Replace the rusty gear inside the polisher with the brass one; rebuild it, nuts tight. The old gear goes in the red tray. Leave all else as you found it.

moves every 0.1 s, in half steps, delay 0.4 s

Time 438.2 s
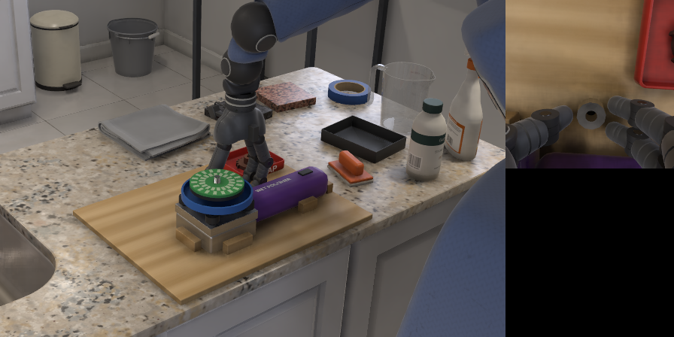C529 R503713620500600500576500565036t500470676i515529678m485529678e603581629

Rt500506500i500494500m500495500
Rt500502500i500499500m500494500
Rt500504499i500497499m500498499
Rt500507497i500494497m500496498
Rt500511496i500491497m500493497
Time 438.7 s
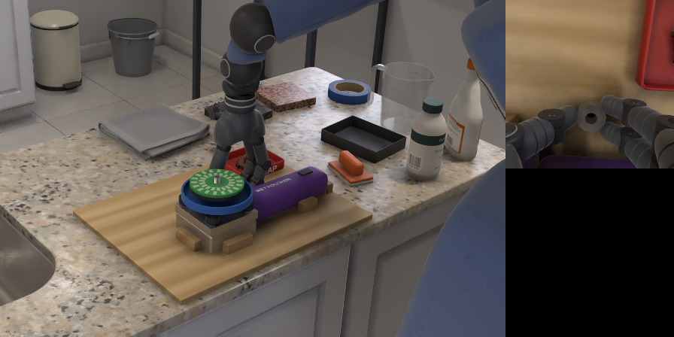C529 R503714620500600500576500565023t500476677i515521679m485522678e604585632

Rt500511496
Rt500511496i500491497m500492497
hold
hold
R500474498
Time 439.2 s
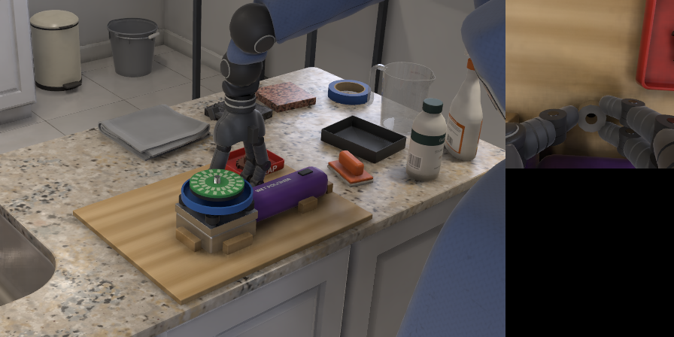C529 R503714620500600500576500565019t500478677i515519678m485520678e604585632

R500448498500496502500
R499422496500470502500
R499410492502442500500
R495398479502418500500
R491394462500408500500e504424442
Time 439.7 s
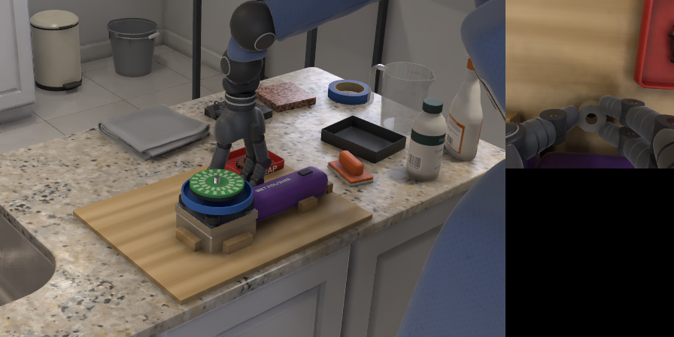C529 R503711620500600500576500565019t500478677i515519678m485520678e604585632

R484402437500402498500
R481416417502402498500
R478426406502402500500
R478432408500408500500
R485454429498430500500e487460450
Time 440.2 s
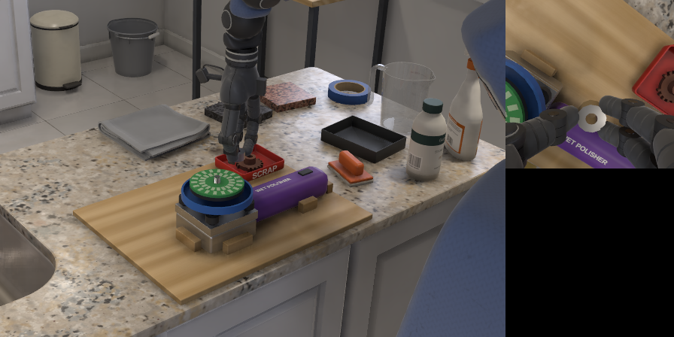C529 R502687615499600500524500597019t500478677i515519678m485520678e609569622

R491474450498454500500e489458446
R491486464500468500500e488436412
R491486464500470500500e483416371
R492492469500472500500e482426368
R497512479500478500500e477452400
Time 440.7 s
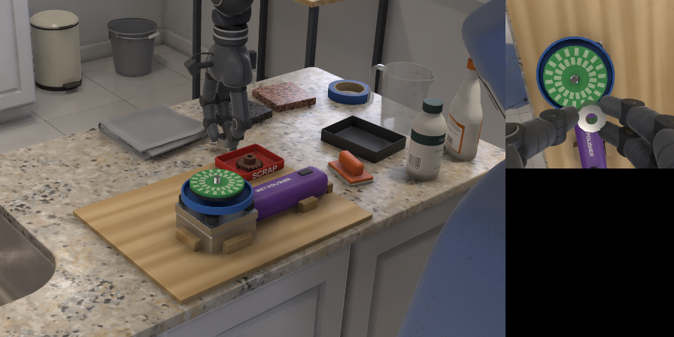C529 R497672595500600501454499589019t500478677i515519678m485520678e606553605

R501524492500486502500e478478440
R500516500498492502500e487492476
Re496500499
hold
hold
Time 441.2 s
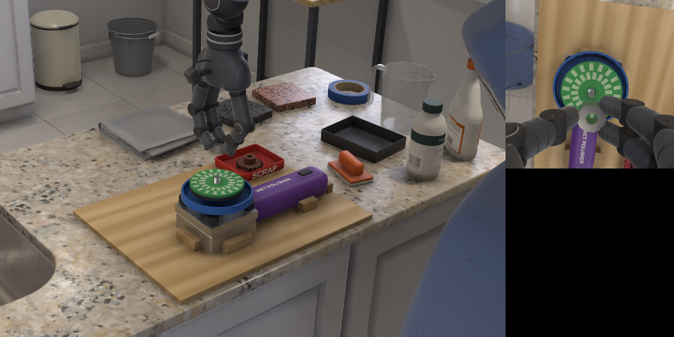C529 R495671588501600501432500573019t500478677i515519678m485520678e601536576

hold
hold
R499498496
hold
hold
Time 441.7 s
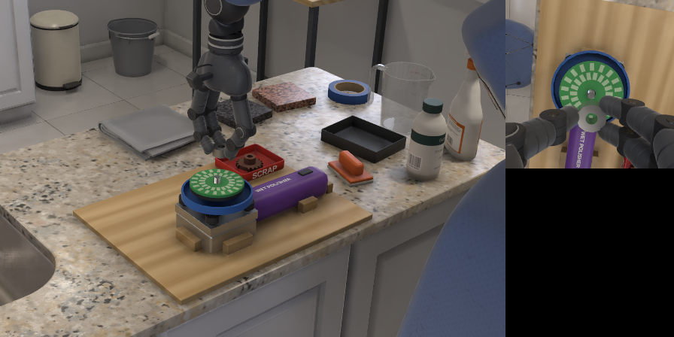C529 R495673588500600500429500571019t500478677i515519678m485520678e600535573

R495516489e487516522
R490536485502502500500e476528539
R491544489e475528539
R497536495
R501524496500500500500
R503514496
